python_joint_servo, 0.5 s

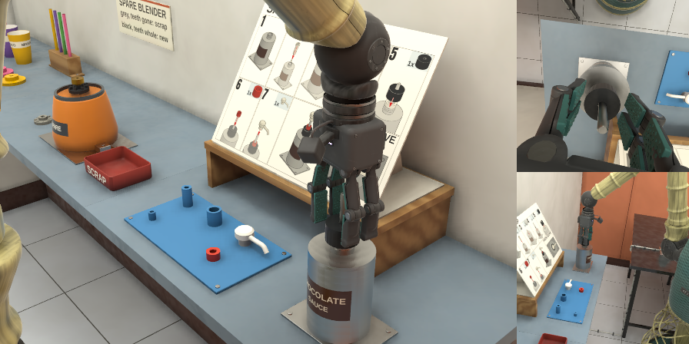R joints 170 5 -39 123 3 -46 -170, 465 -537 179, 1 0 -100, 79 61 0, 58. Torso joints 464. Camera -240 -538 599, 88 14 -45, 15 -99 -2
arm.servo_j([2.972, 0.088, -0.689, 2.149, 0.061, -0.801, -2.964])
arm.gripper.move(0.058)
torso.move(0.464)

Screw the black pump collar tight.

arm.servo_j([2.973, 0.087, -0.688, 2.151, 0.060, -0.801, -2.963])
arm.gripper.move(0.042)
